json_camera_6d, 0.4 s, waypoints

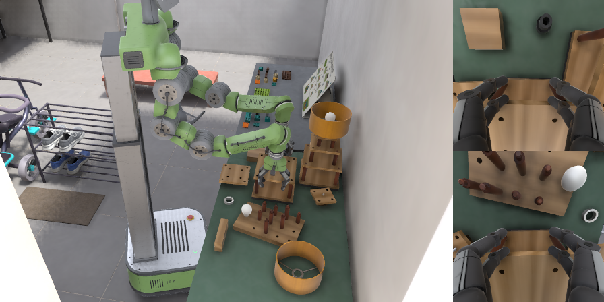R 198 139 1679, -1 80 60, -98 -12 16, 70, tips 18 -43 147, 18 43 146, -18 43 146, -18 -43 147. L 244 5 1854, 0 80 60, 98 13 -16, 69, tips 18 43 147, 18 -43 147, -18 -43 147, -18 43 146. Base. Camera 1228, 1 -81 -59
{"right": {"position": [0.198, 0.139, 1.679], "rotation": [-0.199, 0.584, -0.787, -0.980, -0.124, 0.157], "gripper": 0.070, "thumb": [0.018, -0.043, 0.147], "index": [0.018, 0.043, 0.146], "middle": [-0.018, 0.043, 0.146], "ring": [-0.018, -0.043, 0.147]}, "left": {"position": [0.244, 0.005, 1.854], "rotation": [0.203, -0.590, 0.781, 0.979, 0.126, -0.160], "gripper": 0.069, "thumb": [0.018, 0.043, 0.147], "index": [0.018, -0.043, 0.147], "middle": [-0.018, -0.043, 0.147], "ring": [-0.018, 0.043, 0.146]}, "base": [0.000, 0.000, 0.000]}

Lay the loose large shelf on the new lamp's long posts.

{"right": {"position": [0.199, 0.140, 1.683], "rotation": [-0.199, 0.587, -0.784, -0.980, -0.124, 0.157], "gripper": 0.070, "thumb": [0.018, -0.044, 0.146], "index": [0.018, 0.043, 0.146], "middle": [-0.018, 0.042, 0.146], "ring": [-0.018, -0.044, 0.147]}, "left": {"position": [0.243, 0.010, 1.856], "rotation": [0.208, -0.585, 0.784, 0.978, 0.128, -0.164], "gripper": 0.070, "thumb": [0.018, 0.043, 0.147], "index": [0.018, -0.043, 0.146], "middle": [-0.018, -0.043, 0.147], "ring": [-0.018, 0.041, 0.147]}, "base": [0.000, 0.000, 0.000]}
